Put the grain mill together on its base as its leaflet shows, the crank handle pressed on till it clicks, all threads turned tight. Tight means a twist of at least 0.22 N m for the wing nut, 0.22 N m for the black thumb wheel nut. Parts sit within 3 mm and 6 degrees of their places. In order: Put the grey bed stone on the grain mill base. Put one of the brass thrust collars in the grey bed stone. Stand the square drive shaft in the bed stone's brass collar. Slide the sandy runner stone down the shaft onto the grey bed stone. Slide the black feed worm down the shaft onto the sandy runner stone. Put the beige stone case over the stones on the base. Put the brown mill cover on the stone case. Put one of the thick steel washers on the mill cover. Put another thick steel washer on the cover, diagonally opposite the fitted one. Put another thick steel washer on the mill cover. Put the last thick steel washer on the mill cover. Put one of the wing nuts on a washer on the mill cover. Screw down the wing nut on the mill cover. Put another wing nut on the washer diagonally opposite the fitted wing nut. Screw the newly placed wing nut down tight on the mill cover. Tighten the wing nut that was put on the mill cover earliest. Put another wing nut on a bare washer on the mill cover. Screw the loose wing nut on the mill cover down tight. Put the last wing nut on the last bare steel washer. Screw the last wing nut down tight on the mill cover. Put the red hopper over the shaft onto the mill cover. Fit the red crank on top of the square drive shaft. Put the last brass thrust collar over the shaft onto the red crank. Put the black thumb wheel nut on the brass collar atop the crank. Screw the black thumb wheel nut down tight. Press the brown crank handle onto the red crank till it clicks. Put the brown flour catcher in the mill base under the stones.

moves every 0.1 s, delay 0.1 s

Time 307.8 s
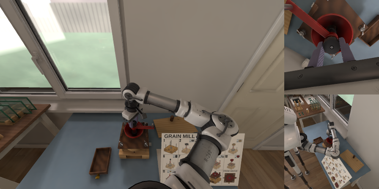C537 R488619336499600499441499419035e572575303

R501500501500523500500
R500500501500543500500
R501500501500553500500
R501500501500555500500
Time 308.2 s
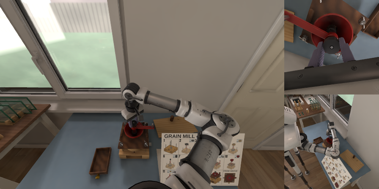C537 R488619336499600500414499449034e572572302

R501500501500556500500
R501500501500556500500
R501500501500556500500
R501500501500556500500
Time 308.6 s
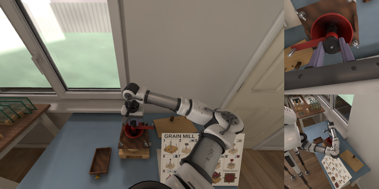C537 R488619336499600500403499526034e572568302

R501500501499556500500
R501500501499556500500
R502500501500555500500e501490497
R502500501500555500500
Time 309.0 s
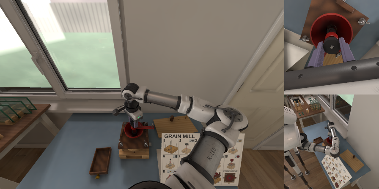C537 R488619336500600500451500587034e572563301

R502500501500556500500
R502500500500556500500
R502500500500556500500
R501500500500556501500
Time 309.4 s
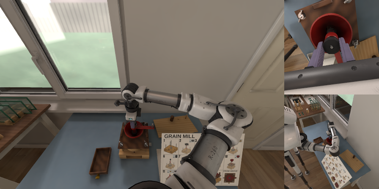C537 R488619336500600500528500596034e571558300

R501500500500556501500
R501500500500556501500
R501500499499556500500
R501500499499556501500
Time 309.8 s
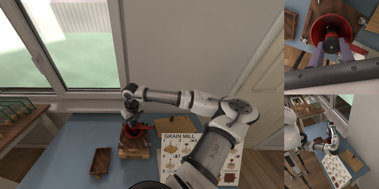C537 R488619337500600500589500546034e570551299

R501500499499555501500e498487496
R500500499499555501500e500498499
R500500499500556501500e502504500
R500500499500556501500
